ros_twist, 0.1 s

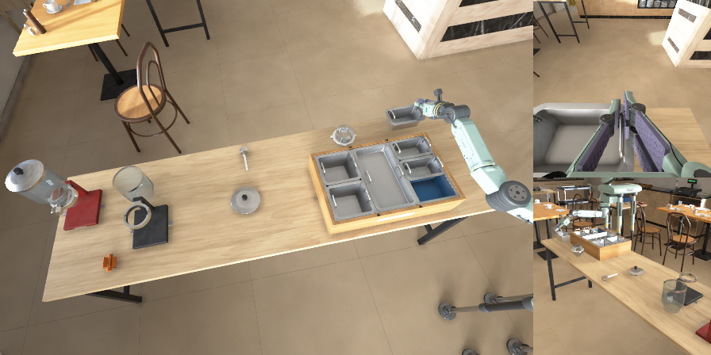R 1019 294 166, 82 -1 -58, 0 -100 0, 5. Base. Camera 206 1133 1194, 49 -3 -87, -19 -98 -7

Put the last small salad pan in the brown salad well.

twist: {linear: {x: -0.076, y: 0.007, z: 0.163}, angular: {x: 0.00, y: 0.00, z: 0.00}}
gripper: {position: 0.000}
cmd_vel: {linear: {x: 0.000, y: 0.000}, angular: {z: 0.00}}
